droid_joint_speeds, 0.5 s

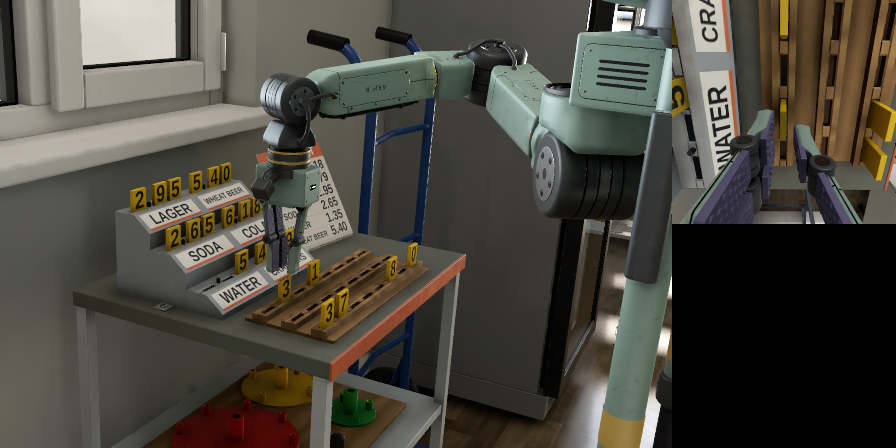R joints 49 104 -90 119 -78 83 -30, 640 84 83, 0 0 -100, -99 -17 0, 16. Torso joints 618. Base. Camera -98 968 485, 57 -77 -28, -80 -60 5

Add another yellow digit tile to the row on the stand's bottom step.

[-0.02, -0.07, -0.12, 0.02, -0.12, -0.08, 0.03, 0.87, 0.000, 0.000, 0.000, 0.000]
